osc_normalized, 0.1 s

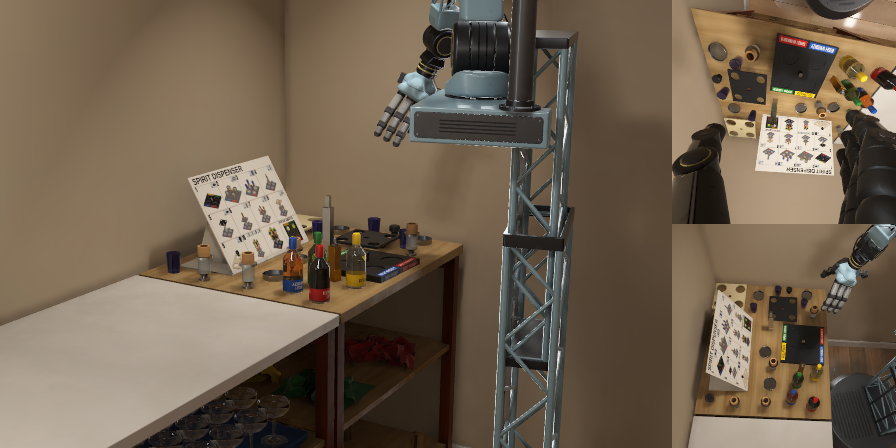R 341 -390 396, 40 -4 -92, 12 99 1, 152, tips 0 -92 176, 30 90 178, 0 90 178, -30 90 178. Base. Camera -310 2367 827, 28 -93 -24, -96 -29 1

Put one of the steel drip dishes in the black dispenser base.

[0.000, 0.000, -0.054, 0.000, 0.000, 0.000, -1.00, 0.000, 0.000, 0.000, 0.000, 0.000, 0.000, 0.000, 0.000, 0.000, 0.000, 0.000, 0.000, 0.000, 0.000, 0.000]
